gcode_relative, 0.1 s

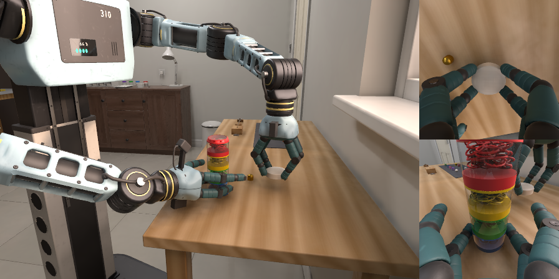R 460 18 818, 30 93 -19, 95 -31 0, 112, tips 19 -66 131, 19 66 131, -19 30 137, -19 -30 137. L 575 100 829, 0 0 -100, 100 0 0, 31, tips 19 23 131, 19 -24 131, -19 -24 131, -19 23 131. Base. Camera 736 -501 1077, -48 84 -27, 87 49 -2

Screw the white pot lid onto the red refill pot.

T2 G91 G1 X-8.2 Y-5.2 Z19.9 A0.0 B-0.1 C9.7 S15.0
T2 M100 (thumb) 0.1 -1.1 0.0
T2 M100 (index) 0.0 2.0 -1.0
T2 M100 (middle) 0.0 2.1 -1.0
T2 M100 (ring) 0.0 -3.0 -1.0
